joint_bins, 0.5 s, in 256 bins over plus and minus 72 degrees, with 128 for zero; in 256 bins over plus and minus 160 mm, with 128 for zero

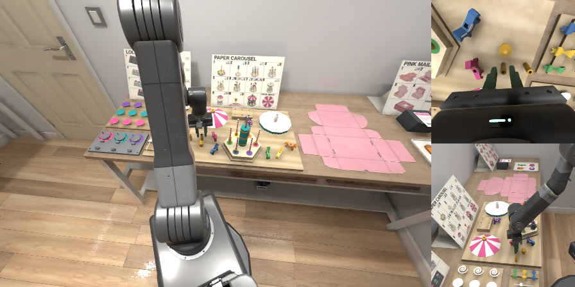R joints 16 40 98 0 41 -1, 465 -187 61, 0 0 -100, 26 97 0, 27. Torso joints 428. Camera -97 -30 685, 59 -24 -77, -38 -92 0

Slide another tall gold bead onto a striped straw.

128 128 128 128 129 128 22 128
